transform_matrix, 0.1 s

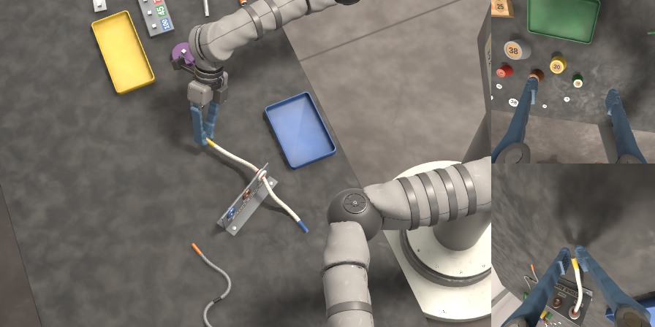R 714 5 40, 15 50 -86, -47 -72 -50, 8. L 409 644 185, 0 0 -100, 39 -92 0, 124. Camera 502 761 1705, 6 -38 -92, -100 -1 -7
right matrix: 0.868 -0.473 0.150 0.714 -0.480 -0.723 0.496 0.005 -0.126 -0.503 -0.855 0.040; gripper: 0.008
left matrix: 0.921 0.391 0.001 0.409 0.391 -0.921 0.001 0.644 0.001 0.000 -1.000 0.185; gripper: 0.124

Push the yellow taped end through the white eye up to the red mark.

right matrix: 0.876 -0.453 0.165 0.709 -0.463 -0.698 0.546 0.009 -0.132 -0.555 -0.822 0.028; gripper: 0.006
left matrix: 0.921 0.390 0.000 0.409 0.390 -0.921 0.001 0.644 0.001 -0.001 -1.000 0.185
